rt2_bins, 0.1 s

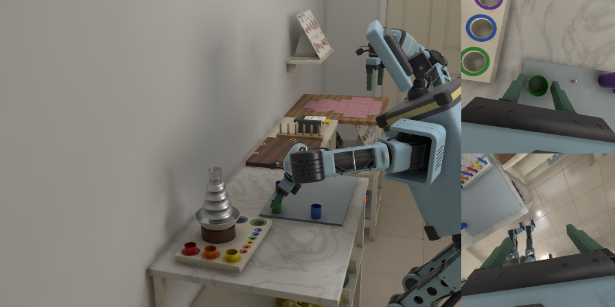R 386 -302 1196, 0 1 -100, 0 -100 -1, 110. L 527 277 851, 48 10 -87, 20 -98 0, 54. Base. Camera -383 1779 1676, 56 -76 -34, -81 -58 -4

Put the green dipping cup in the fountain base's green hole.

0 128 128 128 128 128 128 0 128 128 128 128 128 128 169 128 128 128
